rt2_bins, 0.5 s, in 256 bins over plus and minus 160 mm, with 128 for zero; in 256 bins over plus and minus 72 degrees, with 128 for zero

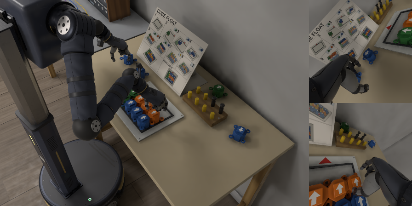R 284 -394 87, 0 0 -100, 58 -81 0, 41, tips 15 8 124, 15 85 125, 6 43 69, -10 41 60, -21 40 54. L 411 -18 91, 1 0 -100, -75 66 0, 41, tips 15 -8 124, 15 -85 126, 6 -43 74, -10 -40 66, -22 -39 59. Camera -368 -999 1089, 49 47 -74, 69 -73 0

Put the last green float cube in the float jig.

0 217 100 128 128 128 172 146 128 128 128 128 128 128 128 128 130 128 127 132 128 128 130 128 128 128 128 128 128 145 128 128 128 128 128 128 128 128 128 128 128 128 128 128 128
